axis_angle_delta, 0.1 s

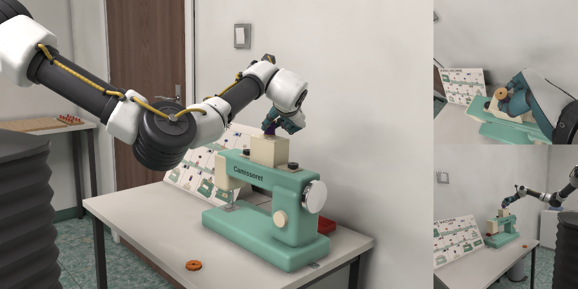R 578 -456 339, 31 69 -65, 91 -41 0, 14, tips 15 26 124, 15 64 125, 7 45 63, -10 43 56, -22 42 51. Base. Camera -429 -879 559, 84 49 -24, 51 -86 1

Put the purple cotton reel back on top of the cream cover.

position: 0.0 0.0 -0.5; rotation: -0.66 0.45 -0.60 0.1; gripper: 0.0; thumb: 0.1 1.4 -0.4; index: 0.2 -1.3 -0.4; middle: 0.0 0.0 0.0; ring: 0.0 -0.1 0.0; little: 0.1 -0.1 0.1
base: 0.0 0.0 0.0
